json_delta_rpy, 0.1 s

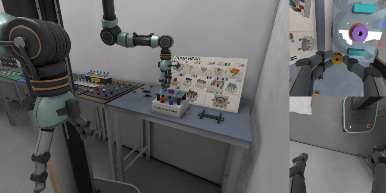R 182 -290 138, 0 0 -100, 0 100 0, 126, tips 0 -75 146, 12 74 147, -12 74 147. L 324 332 122, 0 -1 -100, -30 -96 1, 18, tips 0 18 145, 12 -17 147, -12 -16 146. Base. Camera 412 -512 374, -22 91 -35, 97 23 -2

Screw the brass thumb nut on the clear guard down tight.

{"left": {"rotation": {"roll": -0.1, "pitch": 0.0, "yaw": -11.8}, "grip": 0.00, "thumb": {"thumb_x": 0.0, "thumb_y": -3.2, "thumb_z": -2.3}, "index": {"index_x": 0.0, "index_y": 3.1, "index_z": -1.0}, "middle": {"middle_x": 0.0, "middle_y": 2.7, "middle_z": -1.1}}}
